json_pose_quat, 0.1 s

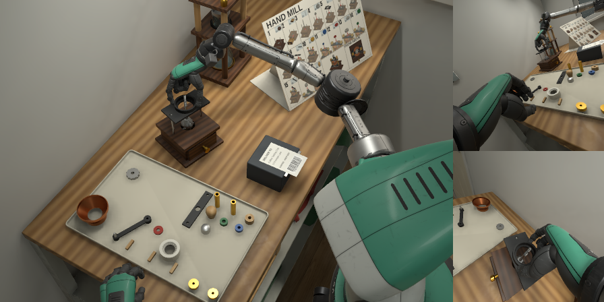R 619 -433 1025, -4 29 -96, 99 13 0, 39, tips 16 9 124, 15 81 125, 6 45 63, -10 43 56, -22 42 51. L 565 85 968, 1 -55 -83, -41 76 -51, 16, tips 15 -32 124, 21 -62 125, 4 -62 125, -13 -63 122, -28 -65 109. Base. Camera 256 473 2004, 16 -61 -78, -97 -25 -1
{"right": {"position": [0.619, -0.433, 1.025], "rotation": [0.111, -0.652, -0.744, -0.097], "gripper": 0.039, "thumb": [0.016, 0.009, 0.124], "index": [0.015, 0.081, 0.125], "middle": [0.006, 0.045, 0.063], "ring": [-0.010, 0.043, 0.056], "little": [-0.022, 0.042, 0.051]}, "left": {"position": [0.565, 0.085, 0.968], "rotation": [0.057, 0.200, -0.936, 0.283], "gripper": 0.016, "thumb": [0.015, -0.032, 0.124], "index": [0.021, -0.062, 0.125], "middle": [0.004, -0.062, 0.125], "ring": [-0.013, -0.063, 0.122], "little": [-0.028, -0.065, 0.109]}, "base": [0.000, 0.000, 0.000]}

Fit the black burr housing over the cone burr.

{"right": {"position": [0.618, -0.433, 1.017], "gripper": 0.024, "thumb": [0.018, 0.032, 0.121], "index": [0.017, 0.059, 0.121], "little": [-0.021, 0.041, 0.052]}, "left": {"thumb": [0.015, -0.031, 0.124], "middle": [0.004, -0.063, 0.125], "little": [-0.028, -0.064, 0.109]}}
